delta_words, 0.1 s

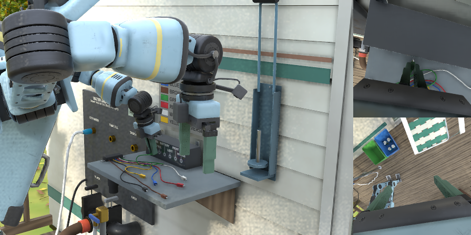R 42 282 884, 0 100 0, 36 0 -93, 110. L -84 526 1730, 23 95 19, 63 1 -77, 10. Base. Camera 568, 0 22 98, 100 -1 0

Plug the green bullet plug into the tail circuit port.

R right 0 L right 6 away 4 tipaway 0 close 10
